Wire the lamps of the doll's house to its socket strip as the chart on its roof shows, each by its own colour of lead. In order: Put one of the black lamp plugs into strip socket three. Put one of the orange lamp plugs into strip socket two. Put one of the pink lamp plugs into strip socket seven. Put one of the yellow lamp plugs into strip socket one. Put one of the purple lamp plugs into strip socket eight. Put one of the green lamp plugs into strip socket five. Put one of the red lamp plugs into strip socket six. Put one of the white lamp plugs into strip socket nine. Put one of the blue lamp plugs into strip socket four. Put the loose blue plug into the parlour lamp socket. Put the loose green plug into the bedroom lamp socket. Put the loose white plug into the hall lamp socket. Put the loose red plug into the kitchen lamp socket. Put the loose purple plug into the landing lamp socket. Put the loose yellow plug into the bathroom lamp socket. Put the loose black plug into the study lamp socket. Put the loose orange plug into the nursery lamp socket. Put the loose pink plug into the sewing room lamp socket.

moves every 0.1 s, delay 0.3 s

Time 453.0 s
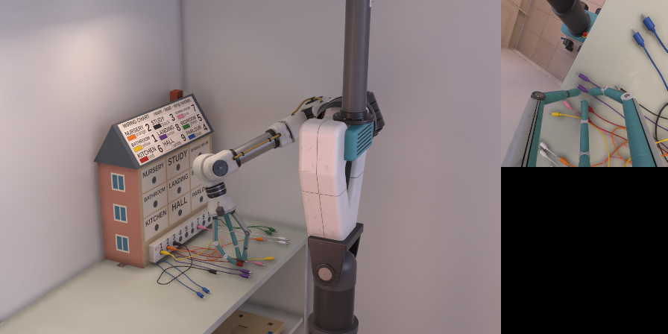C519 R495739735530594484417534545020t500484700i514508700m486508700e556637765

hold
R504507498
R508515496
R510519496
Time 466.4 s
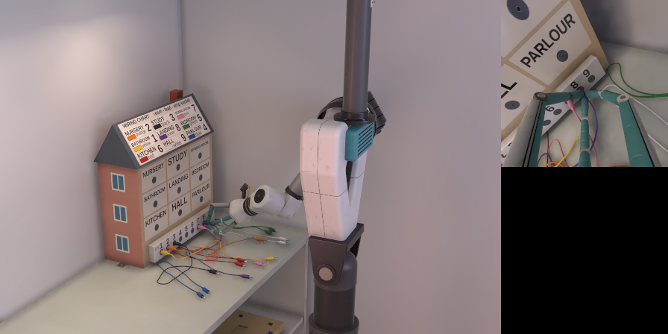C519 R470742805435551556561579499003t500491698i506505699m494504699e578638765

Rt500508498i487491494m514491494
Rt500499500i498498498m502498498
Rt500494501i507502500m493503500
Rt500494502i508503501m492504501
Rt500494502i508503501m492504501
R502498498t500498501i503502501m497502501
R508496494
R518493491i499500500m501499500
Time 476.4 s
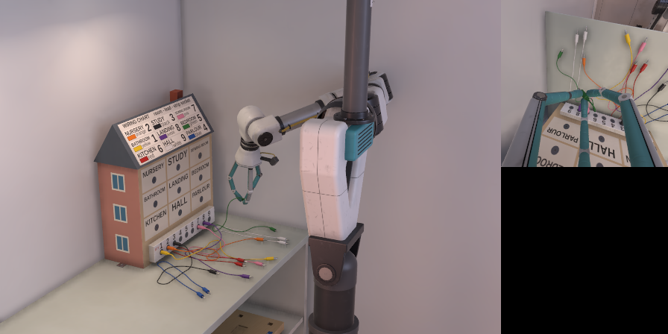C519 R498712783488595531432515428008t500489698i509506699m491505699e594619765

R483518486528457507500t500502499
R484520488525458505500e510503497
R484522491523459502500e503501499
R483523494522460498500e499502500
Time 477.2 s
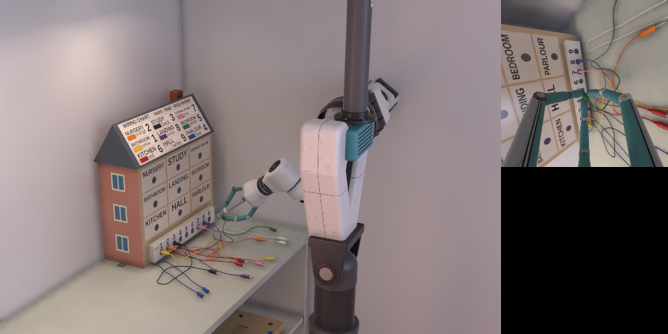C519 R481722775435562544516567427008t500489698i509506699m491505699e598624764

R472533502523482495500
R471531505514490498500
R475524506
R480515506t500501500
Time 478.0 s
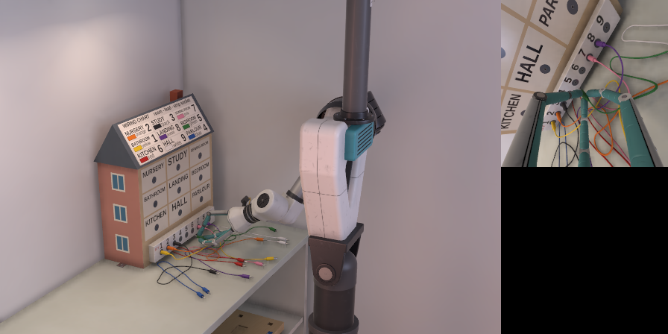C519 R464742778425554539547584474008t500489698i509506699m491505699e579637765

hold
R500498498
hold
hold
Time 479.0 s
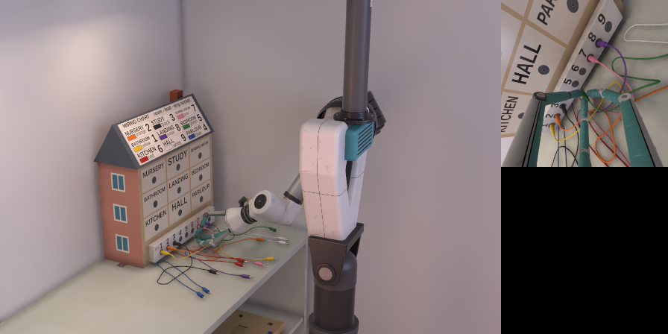C519 R463742779426554540548584475009t500489698i509506699m491505699e577638765

R496496501496498494500m525493489
R495496502497499495500i477492490m524494490
R494497502
R494498502t500507498i476492490
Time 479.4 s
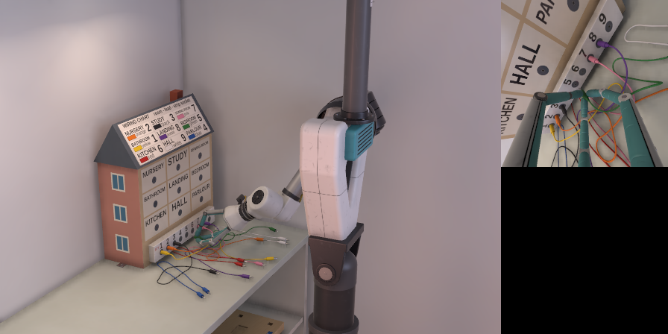C519 R462742779428558538552582474007t500490698i509506699m492504699e576636766

R493498502
R492498503t500506498
R492498503i476493490m525494490
R492497503m525494489
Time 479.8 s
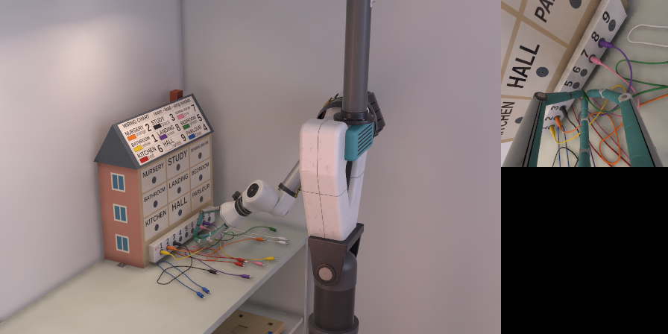C519 R461742780430562535555578472007t500491698i509506699m492505699e575634766

R493497503
R494497503
R494498502t500505499
R497498500t500504499
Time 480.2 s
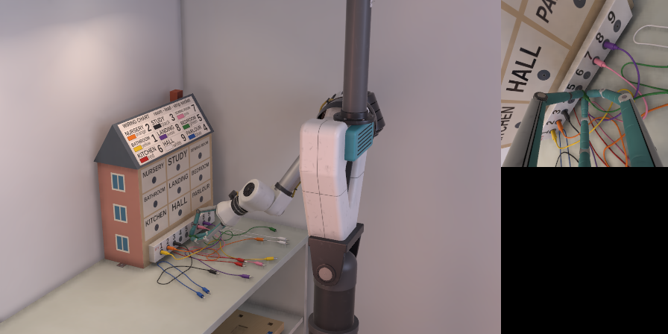C519 R458742781430562535555578472007t500491698i509507699m492506699e573634766

R500499499
hold
R500499499
hold
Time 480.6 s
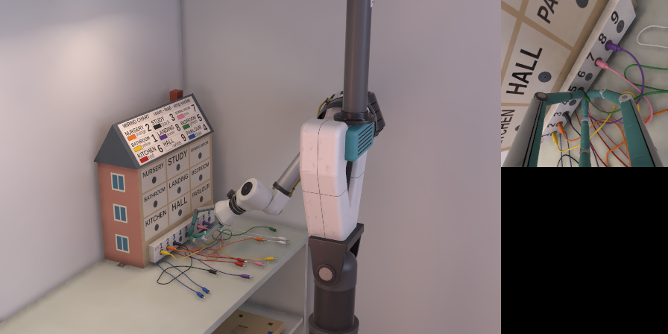C519 R456741782430562535556578472007t500492698i508507699m492506699e572635766

Rt500504499i476492489
Rm526493489
Rt500503499i482494492m519494492
R501499498501500502500t500501500i494498498m507498498
R503500497502501503500t500499500i500500501m499500500
R506501495503502505500i501501500m499501500
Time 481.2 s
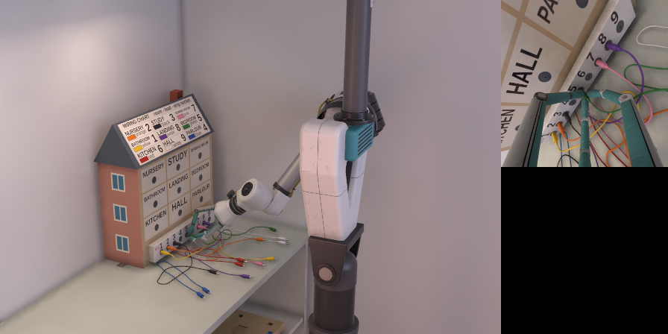C519 R457742782430562535555578472007t500491698i508507699m492506699e572635766

R508502493503503507500t500498500i501501500m499501500
R508502494503502506500t500498500m499502500
R504500496i501501500
hold
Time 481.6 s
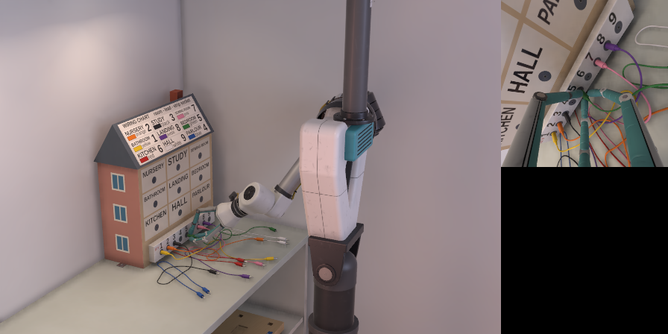C519 R458742782428558538552581473011t500489698i510508700m490507700e573636766

hold
hold
R501499498t500499501i499497500m502497500
Rt500501502i497496500m504496500
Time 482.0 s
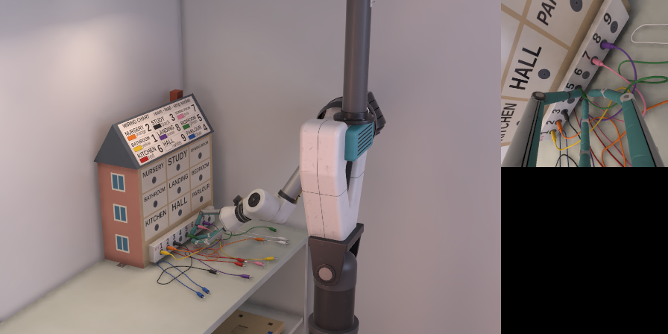C519 R459742781426554540548584474014t500488698i511509699m489508700e574638765

R501499498t500502501m504496500
Rt500498500i496497500m505497500
R500498499i496497500m505497500
R499497499i496497500m501499499
R497496500t500505499i495498498m506497497
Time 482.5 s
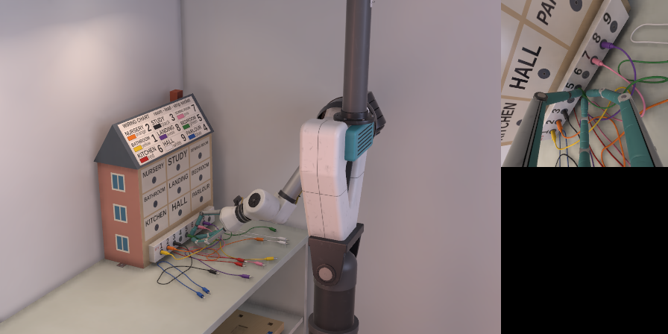C519 R459742781426554540548584474008t500488700i509505699m492505700e574638765

R496496501500500500500t500512497i487493494m514492494
R496497501t500517494i481489490m521488490
Ri480487489m522487489
Rt500515494i480488490
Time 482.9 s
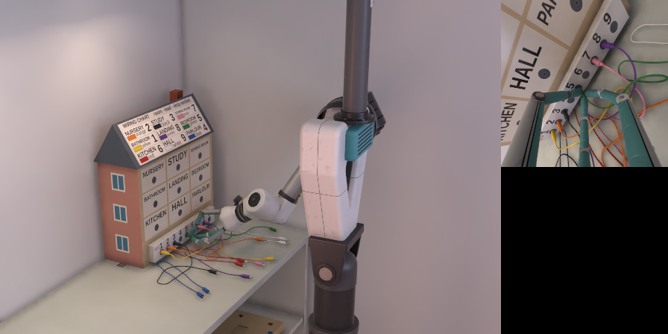C519 R459742781426555540548584474006t500487699i507504700m493504700e574638765

Rt500514495m521487490
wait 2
R497498500
hold
R495498501
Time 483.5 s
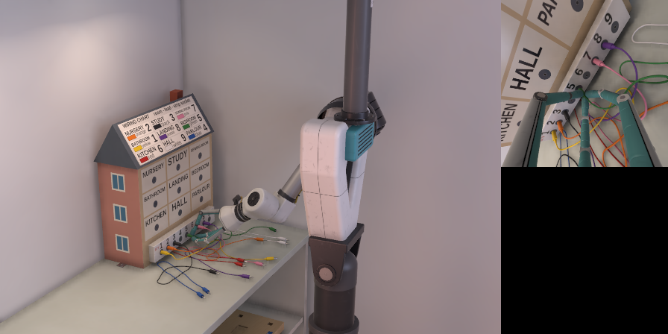C519 R458742781426555540548584474004t500490698i506505699m495505699e574638765

R493497503
R492497503
R492497504
R491497504
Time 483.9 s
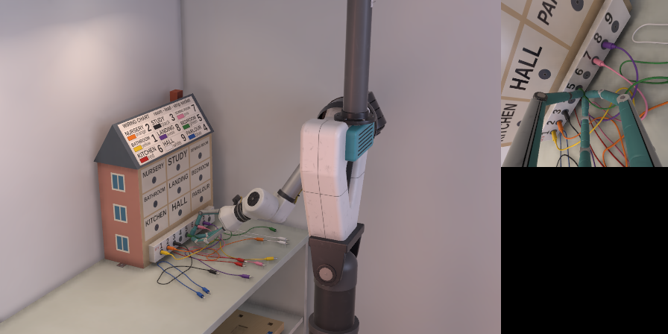C519 R458742781426555540548584474004t500491698i506505699m495505699e573638765

hold
R495498502
R501498499
hold
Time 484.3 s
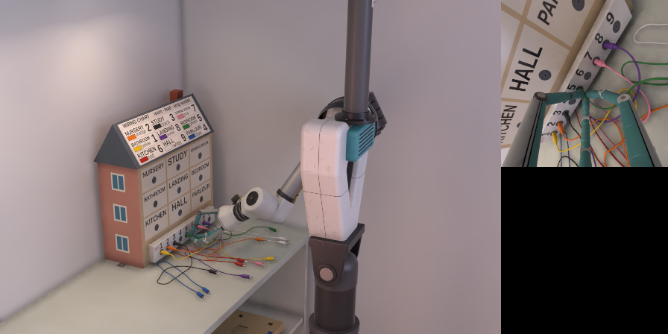C519 R457742782426555540548584474004t500491697i506506699m495506699e573638765

hold
R500498499
hold
hold
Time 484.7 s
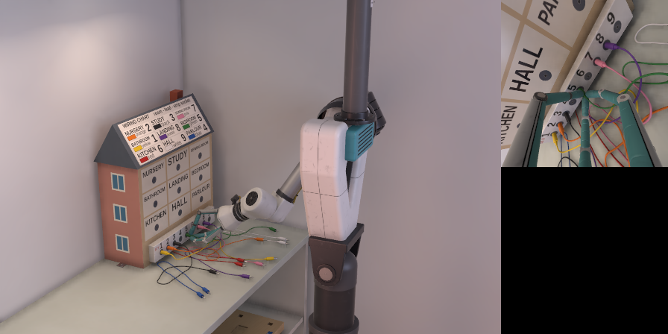C519 R457742782426555540548584474004t500491698i506505699m495505699e573639765

Rt500512496i483489492m518487491
Rt500504499i492494496m507493496
Rt500496501i503501499m496500499
Rt500494501i507503500m492503500
Rt500494502i508503501m491504501
Rt500496501m493503501
R505498496t500499500i502501500m498501500
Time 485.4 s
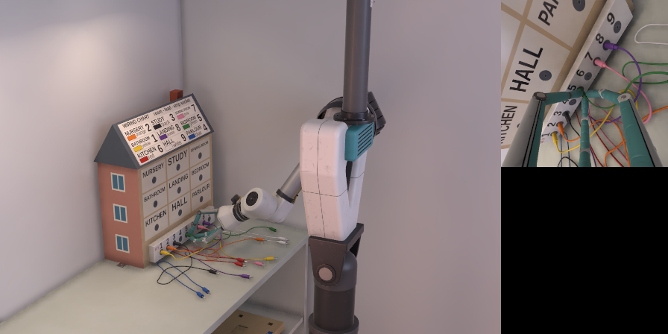C519 R457742782426555540548584474008t500488698i508506698m493505699e573639765

R512495492i499500500
R522492485499501500500i499500500
R531487476497501500500
R534485472489507500500
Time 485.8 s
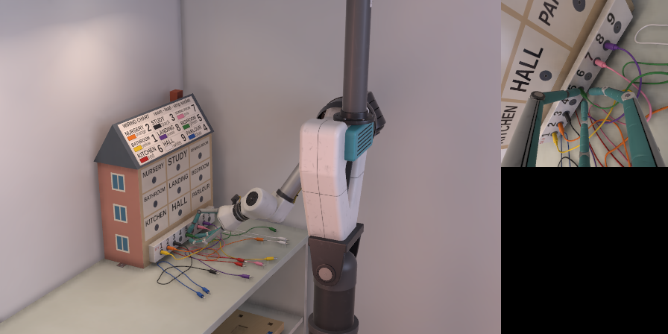C519 R458742781426555540548584474021t500484699i515508699m485509699e573638765

R530485473477515501500
R522486477467523501500
R515488481462529500500e515483501
R511489483461532499500e509482502
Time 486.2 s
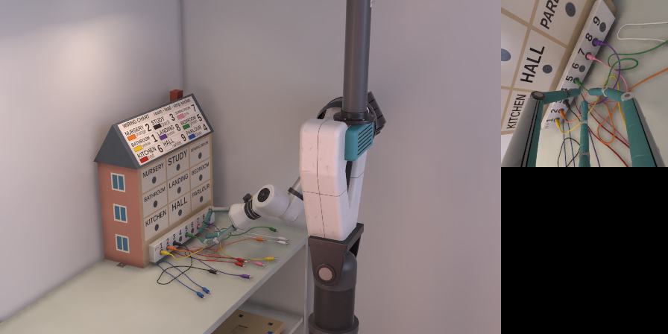C519 R468738774428558539547581465020t500484699i514508699m485508699e581635766

R510490484462535498500
R510491485463537497500
R509492485465539495500
R508492485467541494500
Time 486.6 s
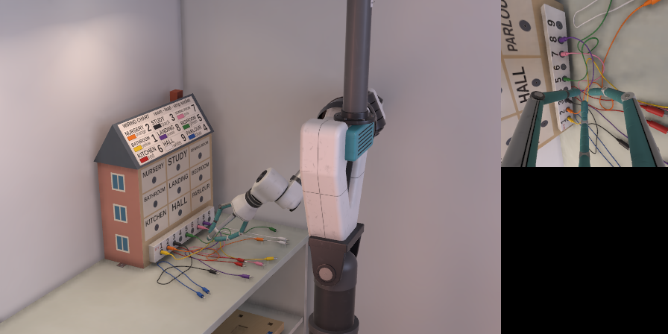C519 R474735767441574532525554420020t500484699i514508699m485508699e587630766

R507493485470542492500
R507494485472544491500
R507495486474545490500
R506496487476546488500
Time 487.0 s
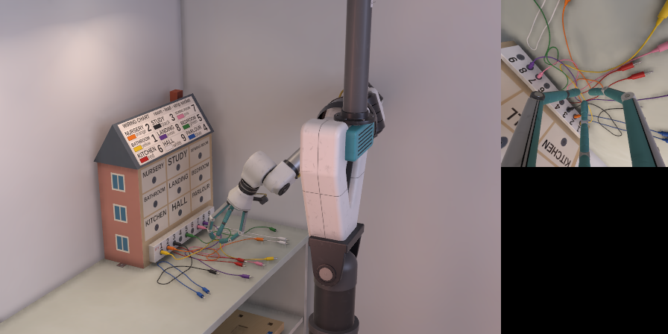C519 R479734762457588522481515403020t500484699i514508699m485508699e587626766

R505496488479547487500e474495503
R505497488482548485500
R504498488484549484500
R504499489487549482500
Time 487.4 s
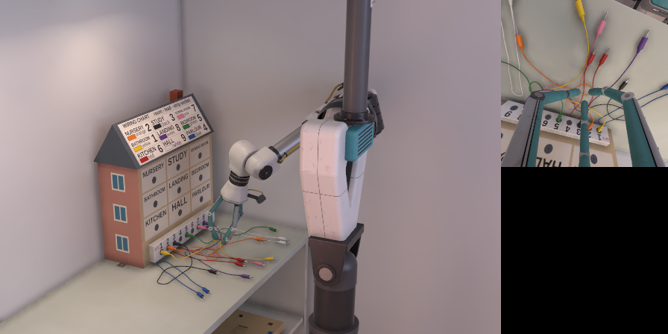C519 R482733757477597510432492427020t500484699i514508699m485508699e581625767

R504500490489549481500
R503501491492549479500
R503503492495549478500e464502497
R503504493497545478500
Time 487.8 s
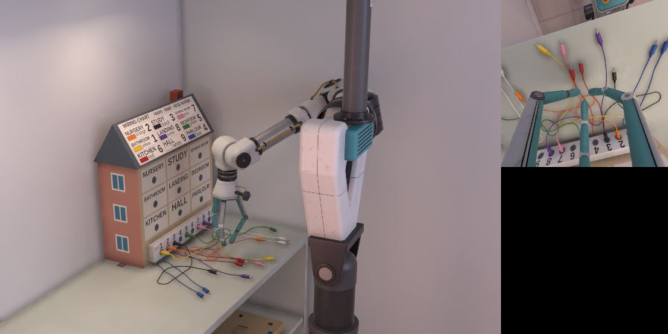C519 R485733753499600497402499480020t500484699i514508699m485508699e570625768

R504505494500539480500
R505507494501528484500
R507511495501517490500
R507511497500508495500
